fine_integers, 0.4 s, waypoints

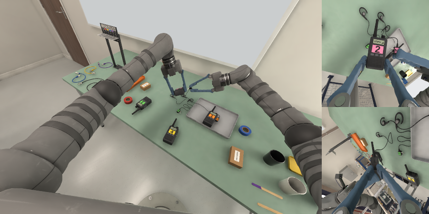R 678 -111 171, 13 86 -49, -53 -36 -77, 8. L 644 -32 174, -13 -37 -92, 9 -93 36, 54. Camera 99 9 625, 67 8 -74, 11 -99 0
67804,-11093,17051,-19801,6557,2128,838,64362,-3222,17382,27544,969,-2000,5372

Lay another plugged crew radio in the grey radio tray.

67822,-10542,17167,-19793,6499,2040,0,64351,-3204,17341,27559,953,-1965,4387
